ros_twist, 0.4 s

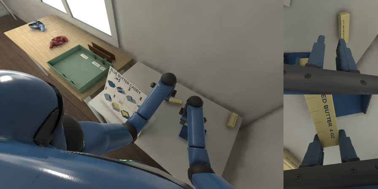R 518 -73 78, 0 0 -100, -100 8 0, 32. L 577 70 180, 25 -7 -97, 96 -8 25, 25. Base. Camera 96 30 861, 52 24 -82, 43 -90 0

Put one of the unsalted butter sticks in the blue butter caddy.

right_twist: {linear: {x: 0.005, y: -0.001, z: -0.093}, angular: {x: 0.00, y: 0.00, z: 0.00}}
right_gripper: {position: 0.022}
left_twist: {linear: {x: 0.000, y: 0.000, z: 0.000}, angular: {x: 0.00, y: 0.00, z: 0.00}}
left_gripper: {position: 0.025}
cmd_vel: {linear: {x: 0.000, y: 0.000}, angular: {z: 0.000}}
